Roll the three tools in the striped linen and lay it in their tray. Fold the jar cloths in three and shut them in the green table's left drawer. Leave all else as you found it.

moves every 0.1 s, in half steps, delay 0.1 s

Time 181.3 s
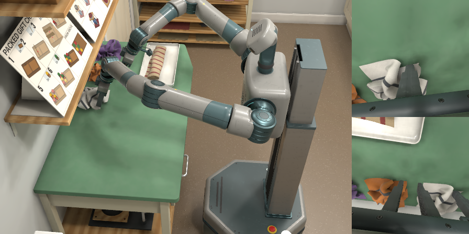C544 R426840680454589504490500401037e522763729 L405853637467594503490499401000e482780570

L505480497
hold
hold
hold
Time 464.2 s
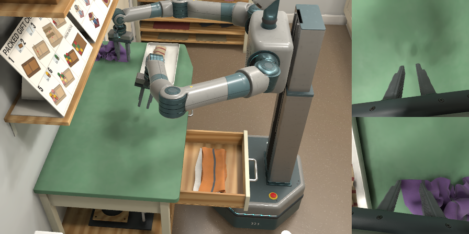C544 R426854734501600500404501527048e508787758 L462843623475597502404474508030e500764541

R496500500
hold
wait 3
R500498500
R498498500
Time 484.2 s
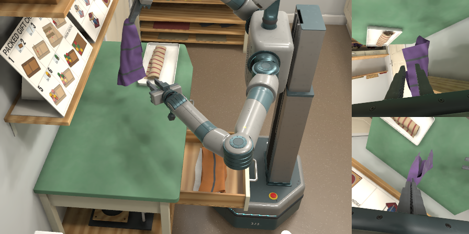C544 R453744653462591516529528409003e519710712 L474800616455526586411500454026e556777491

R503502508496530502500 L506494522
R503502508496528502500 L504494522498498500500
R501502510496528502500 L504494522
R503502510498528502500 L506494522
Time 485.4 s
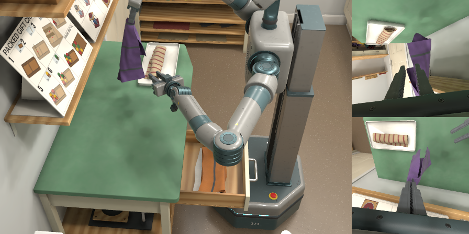C544 R453746655473592529476522406003e522706701 L476797626454527585412500452026e548776495

R504502506498530502500 L506494522
R503502508498530502500 L506494522
R503502508496528502500 L506492522
R503502508498526502500 L506492520
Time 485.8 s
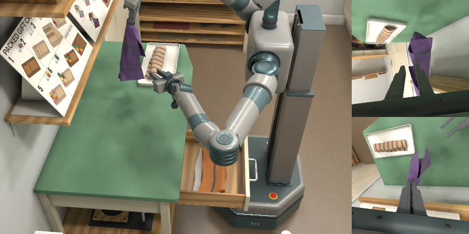C544 R453747656478592532458521412003e522708697 L476796629454527585412500452026e545778496

R504500506498524502500 L506494520500498500500
R504500504498520500500e500508474 L505496516
R504500504498516500500 L503496514
R502500504498512500500 L503496512
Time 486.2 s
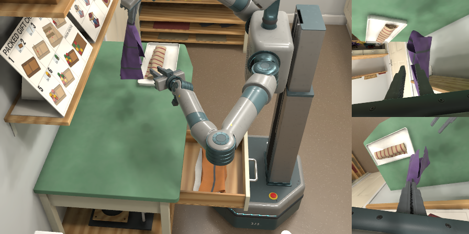C544 R453747657483592534445519419003e521709694 L477795632453527584413500451026e542779498

R504500504498510502500
hold
hold
R502498504500500500500
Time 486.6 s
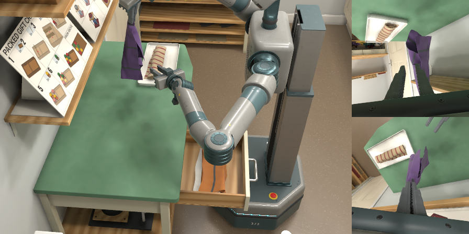C544 R453748657484593534440518422003e521709693 L477795634453527584413500451026e540780499

hold
L502498504
hold
hold
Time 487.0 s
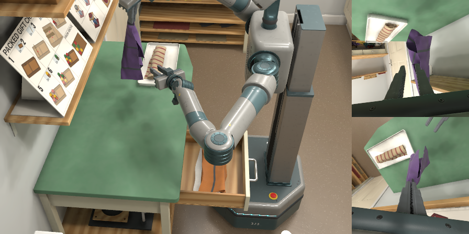C544 R453748657484593534440518423003e521709693 L477795634453527584413500451026e540780499

hold
R504498502
hold
hold
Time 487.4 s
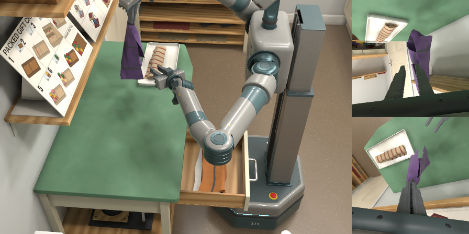C544 R453748657484593534440518422003e521709693 L477795634453527584413500451026e540780499

hold
hold
hold
hold
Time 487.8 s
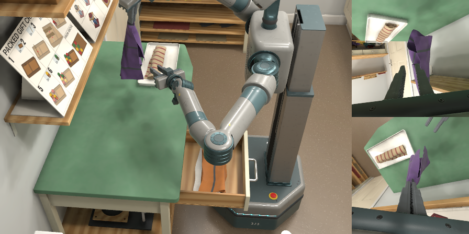C544 R453748657484593534440518422003e521709693 L477795634453527584413500451026e540780499

hold
hold
hold
hold
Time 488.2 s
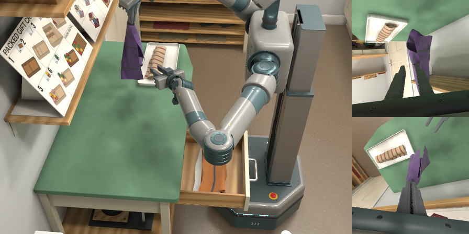C544 R453748657484593534440518422003e521709693 L477795634453527584413500451026e540780499

hold
hold
hold
L498496506502502500497
L495496512502502502500
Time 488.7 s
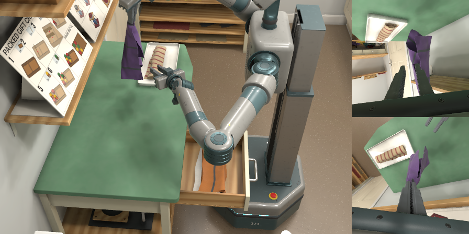C544 R453748657484593534440518422003e521709693 L477795634453527584413500451026e540780499

L488494519504504504500
L484492525506504504500
L477490532510506505500
L473488538512506505500
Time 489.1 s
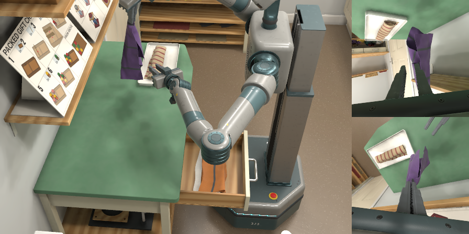C544 R453748657484593534440518422003e521709693 L475794636455524586412500453023e537781501

L471490542510506505500
L472492544508506505500
L476496546506504505500
L478500548
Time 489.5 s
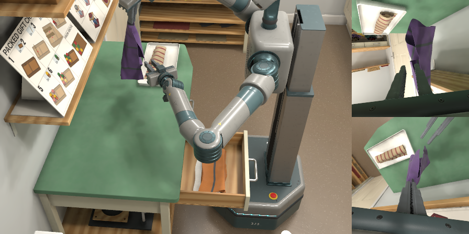C544 R453748657484593534440518422003e521709693 L469793644458517589410501457023e530784506

L480504548e457520538
L482504548e459518537
L483504541500500500500
L487504537
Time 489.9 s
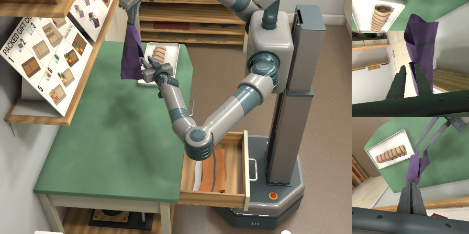C544 R453748657484593534440518422003e521709693 L465794652458515590409500458023e523789512

L490504529
L494502521
L497498512
L500498506
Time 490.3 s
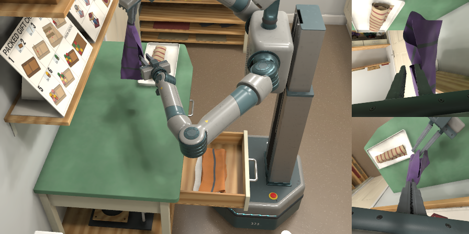C544 R453748657484593534440518422003e521709693 L462795657459515590409500458023e518791517

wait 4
L502498504
hold
L502498504
hold
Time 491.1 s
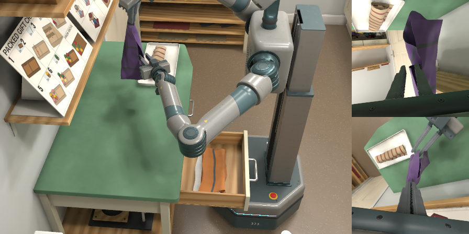C544 R453748657484593534440518422003e521709693 L462795658458515590409500458023e518791518

hold
L504498502500500500477
hold
hold
hold
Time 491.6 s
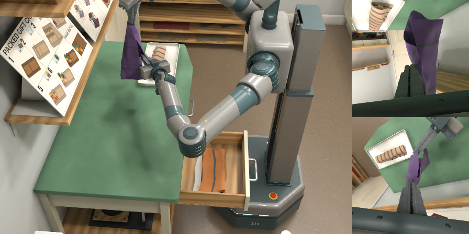C544 R453748657484593534440518422003e521709693 L462795658458515590409500458002e518792518

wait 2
B499501500
B496504500
B492511500
B486518500
B480525500
